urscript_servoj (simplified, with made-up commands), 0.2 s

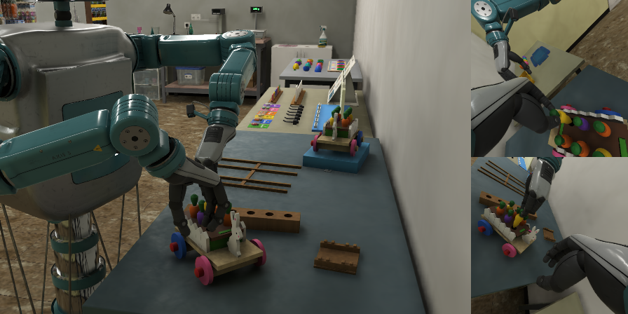R joints 65 43 -49 86 86 -76 -31, 540 -211 1043, 0 1 -100, 45 90 1, 30, tips 15 25 124, 24 69 125, 6 69 125. L joints 99 19 -103 93 94 -42 -2, 463 -44 1026, 1 2 -100, -26 97 1, 5, tips 15 -32 124, 16 -58 125, 7 -44 63. Torso joints 363. Base. Camera 930 -806 1403, -45 84 -32, 88 47 0
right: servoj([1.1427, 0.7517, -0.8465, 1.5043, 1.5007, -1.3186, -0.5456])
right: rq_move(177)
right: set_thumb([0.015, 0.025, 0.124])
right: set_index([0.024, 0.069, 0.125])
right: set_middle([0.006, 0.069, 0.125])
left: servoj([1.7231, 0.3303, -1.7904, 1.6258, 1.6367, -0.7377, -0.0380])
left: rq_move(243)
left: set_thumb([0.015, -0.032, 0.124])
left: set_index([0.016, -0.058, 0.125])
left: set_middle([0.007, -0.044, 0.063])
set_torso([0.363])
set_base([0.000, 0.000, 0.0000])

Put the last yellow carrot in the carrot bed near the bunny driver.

right: rq_move(176)
right: set_thumb([0.016, 0.024, 0.125])
left: servoj([1.7210, 0.3302, -1.7905, 1.6235, 1.6368, -0.7373, -0.0407])
left: rq_move(255)
left: set_thumb([0.016, -0.041, 0.121])
left: set_index([0.017, -0.050, 0.122])
left: set_middle([0.006, -0.044, 0.063])
set_base([0.000, 0.000, -0.0001])
